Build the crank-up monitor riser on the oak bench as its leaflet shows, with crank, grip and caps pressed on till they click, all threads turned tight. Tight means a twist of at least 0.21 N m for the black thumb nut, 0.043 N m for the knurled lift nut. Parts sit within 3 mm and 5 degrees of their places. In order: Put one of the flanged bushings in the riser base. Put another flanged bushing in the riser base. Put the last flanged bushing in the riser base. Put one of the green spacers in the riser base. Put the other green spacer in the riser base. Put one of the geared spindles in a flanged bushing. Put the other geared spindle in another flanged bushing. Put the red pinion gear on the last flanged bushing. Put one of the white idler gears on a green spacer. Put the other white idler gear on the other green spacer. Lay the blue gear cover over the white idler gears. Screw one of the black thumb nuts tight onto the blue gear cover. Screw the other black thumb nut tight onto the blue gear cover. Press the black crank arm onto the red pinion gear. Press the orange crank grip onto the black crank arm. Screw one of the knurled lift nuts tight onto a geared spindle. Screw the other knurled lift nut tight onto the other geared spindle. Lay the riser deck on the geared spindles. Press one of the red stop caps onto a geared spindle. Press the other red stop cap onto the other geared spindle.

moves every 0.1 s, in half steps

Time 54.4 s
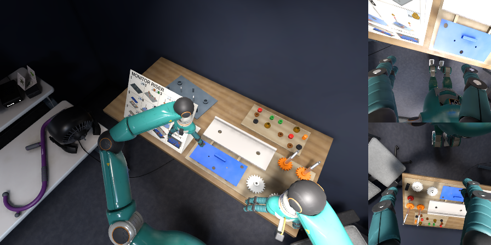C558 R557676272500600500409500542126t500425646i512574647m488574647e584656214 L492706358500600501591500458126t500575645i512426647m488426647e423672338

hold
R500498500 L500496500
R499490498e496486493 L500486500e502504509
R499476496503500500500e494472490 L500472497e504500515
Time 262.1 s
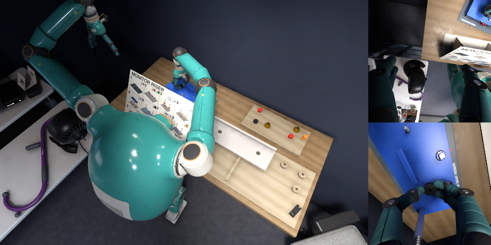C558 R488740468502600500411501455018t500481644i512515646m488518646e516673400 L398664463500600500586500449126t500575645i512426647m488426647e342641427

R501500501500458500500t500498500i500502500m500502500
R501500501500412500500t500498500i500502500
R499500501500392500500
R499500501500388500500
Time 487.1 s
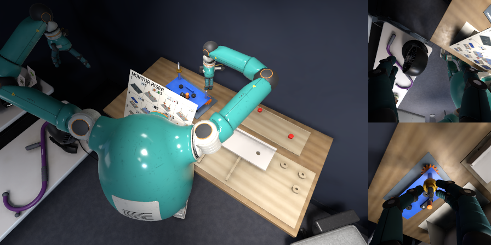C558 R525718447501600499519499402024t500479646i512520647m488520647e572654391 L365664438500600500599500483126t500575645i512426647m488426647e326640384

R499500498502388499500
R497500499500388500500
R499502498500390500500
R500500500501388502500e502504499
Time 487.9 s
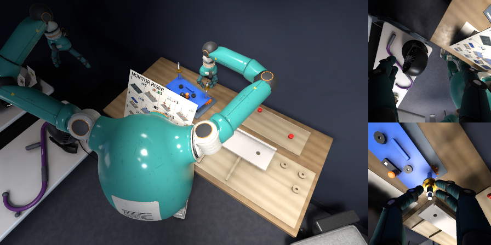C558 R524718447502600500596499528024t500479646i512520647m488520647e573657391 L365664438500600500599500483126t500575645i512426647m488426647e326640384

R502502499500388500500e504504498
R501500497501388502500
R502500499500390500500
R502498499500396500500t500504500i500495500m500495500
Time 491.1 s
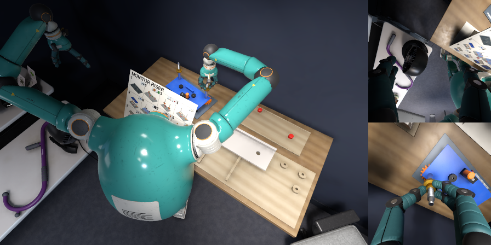C558 R525721447501600500401501514010t500486644i512513646m488512645e572651390 L365664438500600500599500483126t500575645i512426647m488426647e326640384

R502504499500566500500t500502500m500499500
R502504499500524500500t500501500i500500501
Ri500501501
Rt500501500
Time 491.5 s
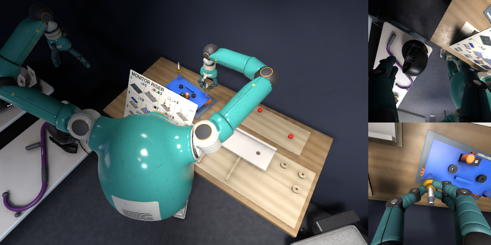C558 R525721447501600500409501542010t500485645i512513646m488513646e572651390 L365664438500600500599500483126t500575645i512426647m488426647e326640384

Rm500499500
R500500500t500501500m500499500e495492503
R500498500497490499500t500499500i500501500m500501500
R501496502500452500500t500498500i500502500m500502500
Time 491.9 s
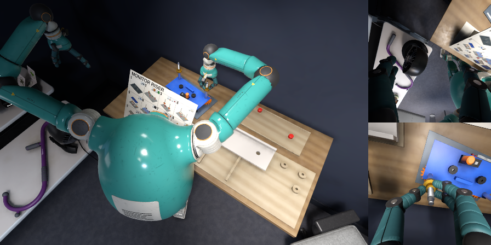C558 R525721447501600499407501536012t500484645i512514646m488513646e571650390 L365664438500600500599500483126t500575645i512426647m488426647e326640384

R501496502500412500500t500496500i500503500m500504500
R503496501500392500500i500504500m500504500
R501498502500388500500
R500500500500388500500e501506502
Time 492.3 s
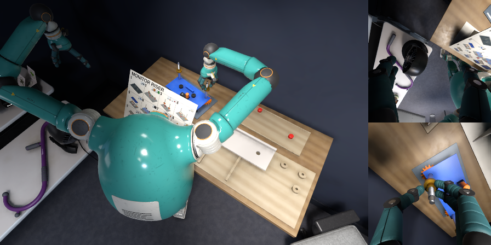C558 R525720447501600499408501460019t500481645i512517646m488517646e572652390 L365664438500600500599500483126t500575645i512426647m488426647e326640384

R498500501500388500500t500499500i500502500m500502500
R498500501501386502500t500499500
R498500501501388502500t500498500
R498502501500388500500i500501500e502504499
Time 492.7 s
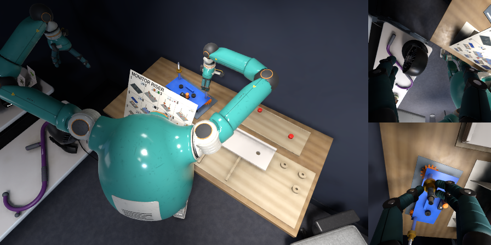C558 R525720447501600499468500405022t500480645i512519646m488519646e573654390 L365664438500600500599500483126t500575645i512426647m488426647e326640384

R498500501502388499500m500501500
R498500501502388499500
R499502498500388500500
R497500499500388500500
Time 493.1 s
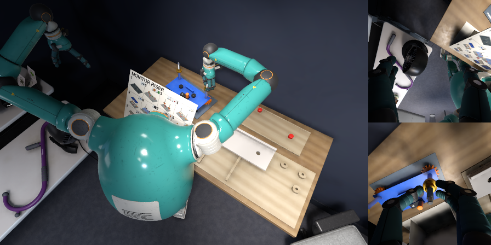C558 R525720447501600500549499413024t500479645i512519646m488520646e573656391 L365664438500600500599500483126t500575645i512426647m488426647e326640384

R498500501500388500500e499504503
R500500500500388500500
R499500498500388500500
R501502497500390500500
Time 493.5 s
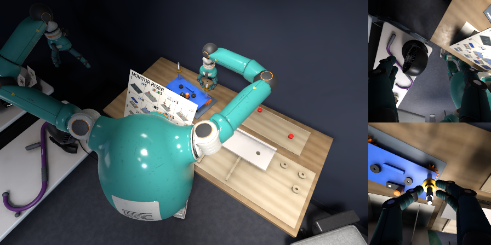C558 R524720447502600500597498477024t500479645i512519646m488520646e573657391 L365664438500600500599500483126t500575645i512426647m488426647e326640384

R499500498500390500500e502504499
R499500498500388500500
R500498500501388502500
R502502499500388500500
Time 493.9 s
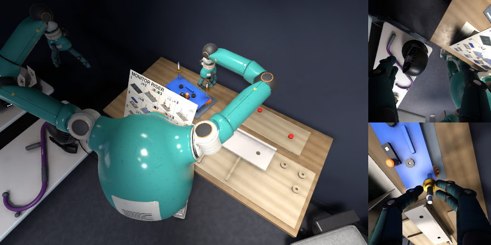C558 R524720447501600500583499556024t500479645i512519646m488520646e574659391 L365664438500600500599500483126t500575645i512426647m488426647e326640384

R504502498500390500500e502502499
R502500499500388500500
R500498500500394500500t500504500i500497500m500497500
R500502500500434500500t500505500i500496500
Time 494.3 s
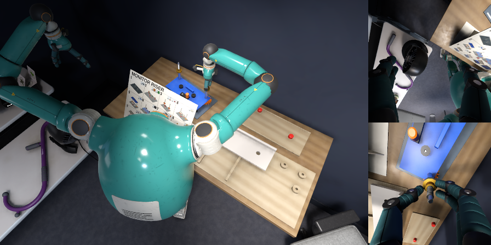C558 R525720447501600500520500598021t500480645i512518646m488519646e574660391 L365664438500600500599500483126t500575645i512426647m488426647e326640384

R500504500m500497500
R500504500t500503500i500496500m500497500
R500506500500510500500t500503499i500499500m500499500
R500506500500548500500t500510496i500493498m500493498
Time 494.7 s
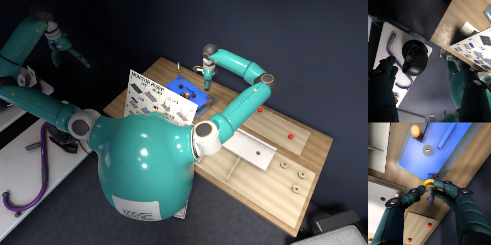C558 R525721447501600500523500597014t500484645i512515646m488516646e574661391 L365664438500600500599500483126t500575645i512426647m488426647e326640384

R500506500500586500500t500516493i500489496m500489496
R498506501500604500500t500516493i500489496m500489496e499492498
R498506501498608501500t500514494i500489496m500492497
R500506500498610501500
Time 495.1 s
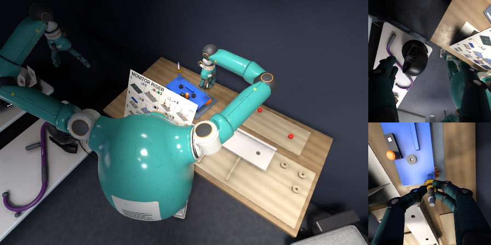C558 R524722447501600500584499554008t500488644i512513645m488512645e574660391 L365664438500600500599500483126t500575645i512426647m488426647e326640384

R501506502500610500500t500512495i500490497m500493498
R501506502499608498500t500511496i500492498m500494498
R501508502498608501500t500510496e496492502
R501508502498608501500i500493498m500495498e496490502
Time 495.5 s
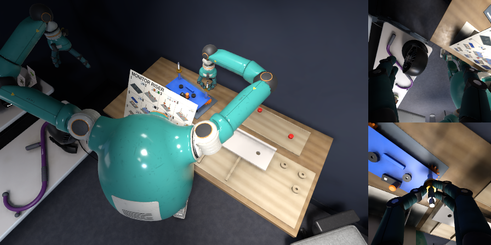C558 R524722447501600500597499477008t500487644i512513645m488512645e573659391 L365664438500600500599500483126t500575645i512426647m488426647e326640384

R503508501500610500500t500509496i500494498
R503510501500610500500t500508497m500496499
R503510501498610501500t500507497i500495499m500497499
R503510501498610501500
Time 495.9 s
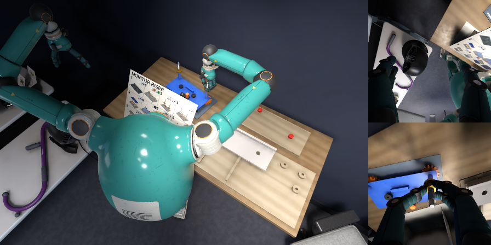C558 R524722448501600500550499414009t500487644i512513645m488513645e573658391 L365664438500600500599500483126t500575645i512426647m488426647e326640384

R502510499500608500500e499492498
R504512498500608500500e499490498
R504512498498602501500
R504510498498564501500
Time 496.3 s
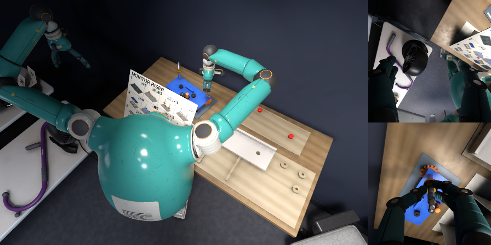C558 R525723447501600500479500402009t500487644i512513645m488512645e573656391 L365664438500600500599500483126t500575645i512426647m488426647e326640384

R503510501
Rt500509497i500494499m500496499
hold
R502510499500506500500
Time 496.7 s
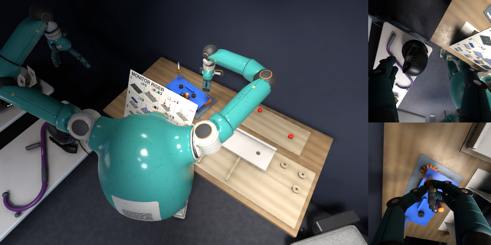C558 R525723448501600500474500403009t500487645i512513645m488513645e572656391 L365664438500600500599500483126t500575645i512426647m488426647e326640384

R502512499500538500500
R504512498500566500500t500508497i500495499
R504512498500550500500t500507497m500497499
R502512499500520500500i500496499
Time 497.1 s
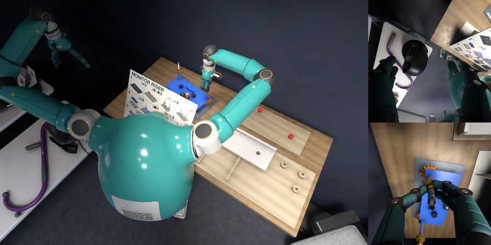C558 R525723447501600500443500418009t500487645i512513645m488513645e573655391 L365664438500600500599500483126t500575645i512426647m488426647e326640384

Rt500506497
hold
R502510499499504498500t500508496i500495499
R502510499499536498500t500511496i500493499m500495499
